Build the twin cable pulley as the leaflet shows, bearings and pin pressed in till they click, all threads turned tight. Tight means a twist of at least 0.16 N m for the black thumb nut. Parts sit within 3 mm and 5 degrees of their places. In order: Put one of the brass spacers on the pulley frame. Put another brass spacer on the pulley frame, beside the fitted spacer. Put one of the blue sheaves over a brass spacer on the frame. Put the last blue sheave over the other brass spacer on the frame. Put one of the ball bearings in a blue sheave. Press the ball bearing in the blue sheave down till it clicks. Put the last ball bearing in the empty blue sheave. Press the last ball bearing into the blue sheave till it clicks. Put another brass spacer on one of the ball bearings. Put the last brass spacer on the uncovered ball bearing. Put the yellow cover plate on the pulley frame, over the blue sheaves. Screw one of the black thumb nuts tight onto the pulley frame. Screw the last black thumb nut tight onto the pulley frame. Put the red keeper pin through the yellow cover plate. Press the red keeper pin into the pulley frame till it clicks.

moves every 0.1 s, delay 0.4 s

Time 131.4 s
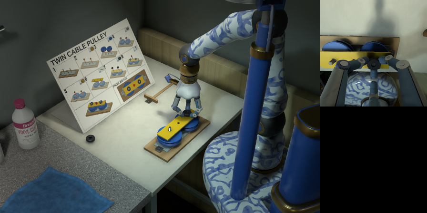C539 R526764564500600500593500538025t500480646i519511646m483511645e578651527

R500500500500443500500t500497500m498502500
R499500500500442500500
R500500500499442500500t500499500
R500500500499442500500
R500500500500442500500i501501500
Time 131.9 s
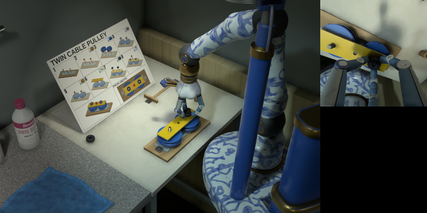C539 R526763564500600500562500578031t500477646i521513647m480512646e578650527

R500499500500442500500t500499500m499500500
R500499500500442500500
R500500500500442500500m499500500
R500500500500442500500t500499500m499500500
R500500500500442500500m499500501
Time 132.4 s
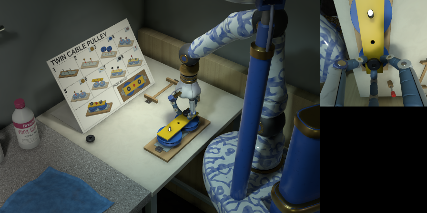C539 R526763564500600500459500591035t500475646i522513646m479513646e578650527

R500500501500442500500i501500500
R500500500500442500500
R500500500499442500500m499500500
R500499500500442500500t500499501
R500499500500442500500
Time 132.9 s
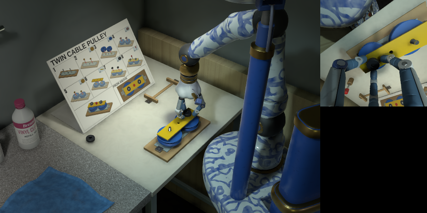C539 R526763564500600501400500507037t500473646i523513647m477513646e578650527

R501500500500442500500
R500500500500442500500
R500500500500442500500
R500500500500441500500
R500500500500446501500
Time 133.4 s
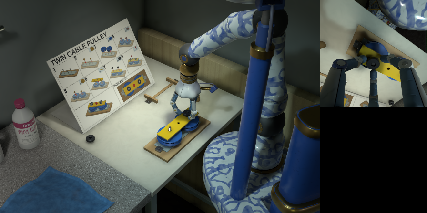C539 R526763564500600500448500415039t500472647i524513647m476514647e578650527

R500499500500466501500
R500499500500488500500
R500500500
hold
Rt500504500i497499500m503499500
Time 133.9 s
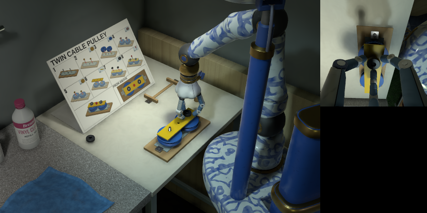C539 R526763564500600500550500413039t500472647i524513647m476514647e578650528

Rt500506500i495498500m505498500
R500501500500501500500t500506500
R500501500500509500500t500505500i496498500m504497500
R500500500500519500500t500504498i496497498m504497498
R501500500500536500500t500510495i488493494m510494494
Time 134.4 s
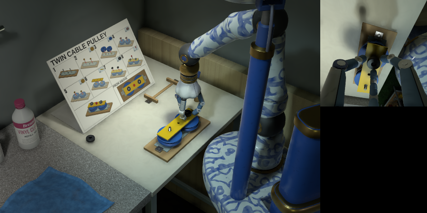C539 R526763564500600500559500419039t500472647i524513647m476514647e578650528

R501500499500550500500t500515492i481490489m516490490
R500500499500556500500t500517492i480490489m518490490
R500499499500558500500t500518491i479490488m519489489
R500499499500558499500
R501499499499558499500m518490490
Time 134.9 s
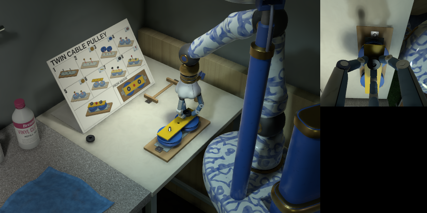C539 R526764564500600500532500405027t500478647i520510646m482510646e578651528

R501499499500559500500
R500499499500558500500
R500499499500558500500
R500499499500558500500
R500499498500558500500
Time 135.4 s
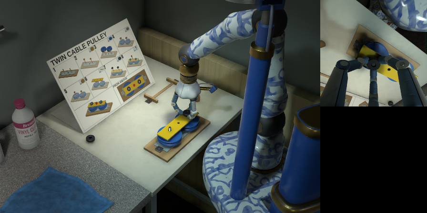C539 R526764565500600500432500427025t500479646i518510645m483509645e578651528

R500499498500558500500
R500499499500558500500
R500499499499558500500i481488489m520489489
R499499499499558500500
R499499499500558500500
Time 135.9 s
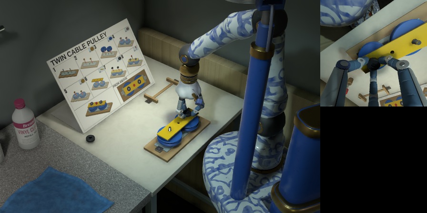C539 R526764565500600501404500527025t500479646i518511645m482510645e578651528

R499499499500558500500
R499499499500556500500
R499499499500549500500
R499499499500540500500
R499499500500536500500t500516493i478491488m518486489
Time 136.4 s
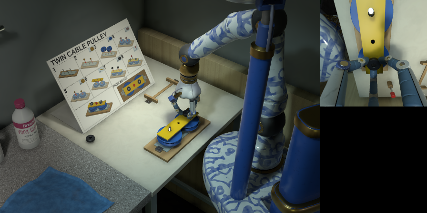C539 R526764564500600500479500598025t500480646i518511645m482510645e578651528

R499499500500534500500t500515493i476493488m516483489
R499499500501525500500
R499499500501517500500i474496487m513480489
R500499499500513500500i475498489m513478489
R500499499500512500500i474500488m512476488
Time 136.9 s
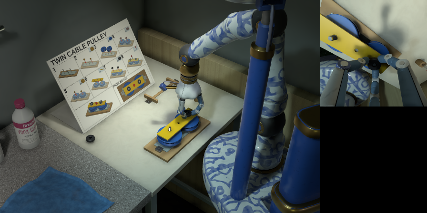C539 R526764564500600500560500580025t500480645i521507646m486514645e578651528

R500500500500498500500
Ri474502488m511474488
hold
Ri475502489
R501500499500501500500i475503489m512474488
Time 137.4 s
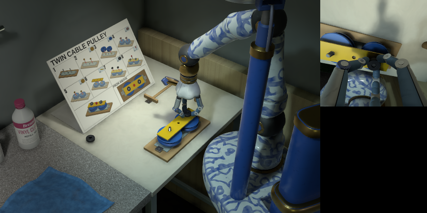C539 R526764564500600500583500555025t500481646i520505645m486516645e578651528

Rt500512494i479500491m512479490
R501499499t500505498i493500497m505493497
Rt500499500i501500500m500501500
R501498498t500499500i501500500
R500498499500499500500t500498500i501501500m498500500
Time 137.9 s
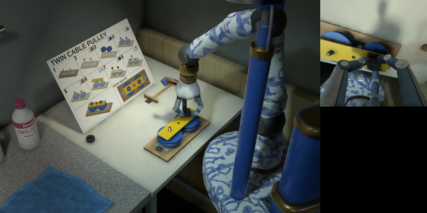C539 R526764565500600500580500560025t500480646i518507645m484515645e577651528

R500498500500492500500t500498500i500501500m498500500
R500498500500483500500t500495500i503503500m495501500
R500498500500468500500t500492500i506507500m491501500
R500497500500454501500t500493501i506507501m492500501
R500496500500448501500t500495501i504505501
